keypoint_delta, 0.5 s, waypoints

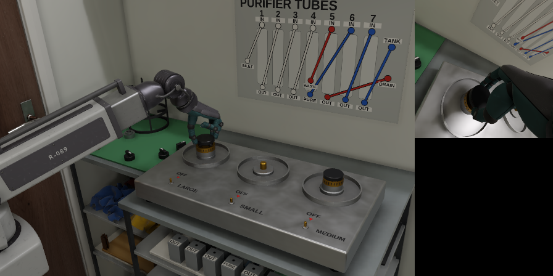R -43 561 1161, -1 100 0, 84 0 55, 52, tips 15 12 123, 24 78 123, 6 79 123, -8 28 64, -17 31 56. Base. Camera 706, -3 44 90, 100 7 0

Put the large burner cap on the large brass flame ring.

R499510500513499507488499491t501520496i499489499m500487497r500500498l500500502 B500500500
